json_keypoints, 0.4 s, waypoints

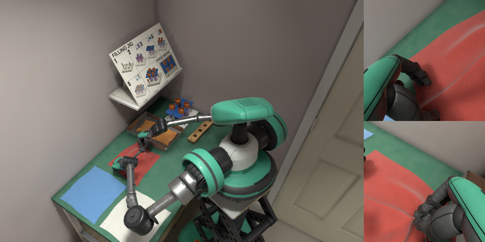R 551 208 37, -11 26 -96, 91 43 1, 0, tips 15 35 124, 22 45 124, 5 44 124, -10 42 56, -22 42 51. L 492 365 15, 3 -5 -100, -97 -24 -1, 46, tips 15 -12 124, 24 -69 125, 7 -77 125, -10 -41 66, -21 -39 60. Base. Camera -396 659 1273, 56 -44 -70, -61 -79 1
{"right": {"points": [564.9, 177.2, 151.6, 542.4, 204.1, 36.5, 560.5, 212.6, 36.6], "thumb": [15.0, 34.6, 124.0], "index": [22.4, 45.4, 124.0], "middle": [5.0, 44.0, 123.8], "ring": [-10.5, 42.5, 56.0], "little": [-22.0, 42.1, 50.9]}, "left": {"points": [488.8, 371.5, 134.9, 460.0, 357.0, 14.8, 523.8, 372.9, 15.5], "thumb": [15.3, -12.1, 124.3], "index": [23.5, -68.6, 125.3], "middle": [6.7, -77.0, 125.1], "ring": [-9.8, -40.7, 65.9], "little": [-21.3, -39.2, 59.6]}, "base": [0.0, 0.0, 0.000]}

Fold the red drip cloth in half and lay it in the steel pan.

{"right": {"points": [565.4, 177.5, 151.3, 542.6, 204.3, 36.1, 561.1, 213.0, 36.3], "thumb": [16.4, 48.0, 119.7], "index": [20.8, 40.3, 121.4], "middle": [5.0, 39.9, 121.3], "ring": [-10.7, 42.7, 55.8], "little": [-21.5, 41.8, 51.0]}, "left": {"points": [487.9, 371.7, 130.6, 467.9, 359.3, 10.6, 514.1, 370.9, 11.1], "thumb": [15.2, -13.9, 124.3], "index": [23.5, -60.6, 125.4], "middle": [6.8, -71.5, 125.2], "ring": [-9.8, -40.7, 66.0], "little": [-21.0, -39.3, 59.6]}, "base": [0.0, 0.1, 0.000]}
